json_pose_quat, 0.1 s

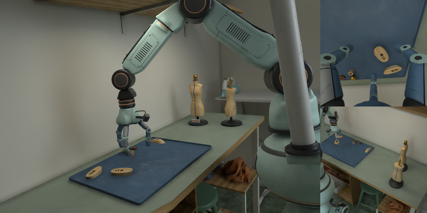R 453 246 109, -3 1 -100, 56 83 -1, 106, tips 0 -61 147, 53 31 147, -53 30 147. Base. Camera -167 889 419, 58 -79 -19, -81 -58 -9
{"arm": {"position": [0.453, 0.246, 0.109], "rotation": [0.015, -0.294, -0.956, -0.001], "gripper": 0.106, "thumb": [0.000, -0.061, 0.147], "index": [0.053, 0.031, 0.147], "middle": [-0.053, 0.030, 0.147]}, "base": [0.000, 0.000, 0.000]}

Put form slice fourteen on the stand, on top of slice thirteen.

{"arm": {"position": [0.472, 0.284, 0.091], "rotation": [0.012, -0.270, -0.963, -0.006], "index": [0.052, 0.031, 0.147], "middle": [-0.052, 0.030, 0.147]}}
